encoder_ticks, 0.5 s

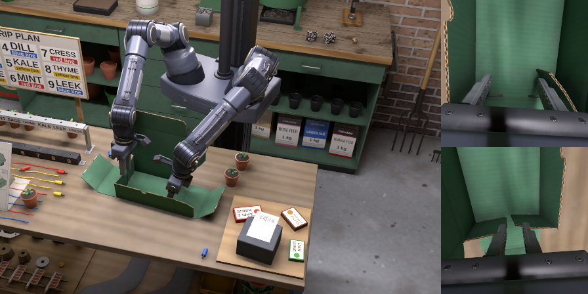R joints -20 66 -14 62 -9 50 -81, 631 -60 899, 13 3 -99, 98 16 13, 26. L joints 9 67 16 63 -24 55 -68, 603 124 850, -4 -27 -96, -99 -14 8, 75. Torso joints 574. Base. Camera 1687 819 2160, -69 -33 -65, -46 89 4
1821,2803,1888,2751,1947,2619,1130,26,2146,2813,2234,2769,1775,2671,1272,75,574,0,0,2048

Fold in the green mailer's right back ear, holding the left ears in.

1825,2814,1888,2746,1948,2622,1129,27,2113,2817,2217,2773,1765,2674,1310,75,574,0,0,2048
